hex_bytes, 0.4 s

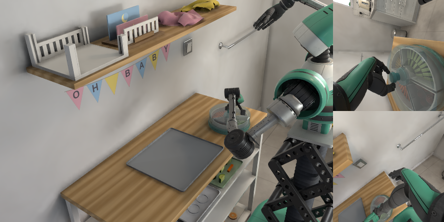R 477 513 1745, -70 60 -39, -16 41 90, 96, tips 15 -12 123, 21 106 124, 4 106 125, -13 107 122, -28 104 102. L 308 898 1541, -35 78 52, -83 -1 -55, 20, tips 17 -24 124, 15 -71 125, 6 -45 62, -10 -43 56, -22 -42 51. Base. Camera 1007, -2 51 86, 100 4 0

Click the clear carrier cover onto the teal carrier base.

8008008008008008000008008008008008008008008008008008008008008008006C188F4D98008008009547ED8B68017FF76080180080486F80581B85A80A820853800800800
